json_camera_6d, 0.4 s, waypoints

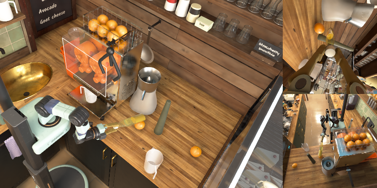R -152 192 1383, 76 -15 64, 34 -73 -59, 25. Camera 2264, 13 -64 -76
{"arm": {"position": [-0.152, 0.192, 1.383], "rotation": [-0.555, -0.661, 0.504, 0.344, -0.735, -0.585], "gripper": 0.025}}

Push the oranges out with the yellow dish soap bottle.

{"arm": {"position": [-0.089, 0.225, 1.335], "rotation": [-0.354, -0.725, 0.591, 0.373, -0.689, -0.621], "gripper": 0.000}}
